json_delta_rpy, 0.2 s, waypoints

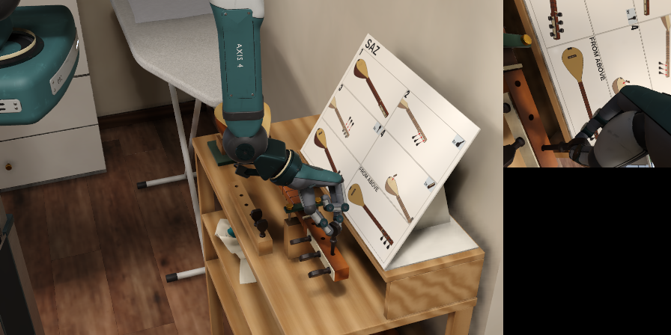R 587 -19 975, 29 -38 -88, 88 48 8, 0, tips 16 36 124, 18 54 126, 7 45 63. Base. Camera 443 -1009 1770, 0 83 -56, 100 -2 -3

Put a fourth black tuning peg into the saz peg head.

{"arm": {"position": {"x": -1.1, "y": -0.8, "z": -3.5}, "thumb": {"thumb_x": 4.0, "thumb_y": 23.5, "thumb_z": -10.0}, "index": {"index_x": 2.5, "index_y": -25.0, "index_z": -13.0}, "middle": {"middle_x": 0.0, "middle_y": 0.0, "middle_z": -0.1}}}
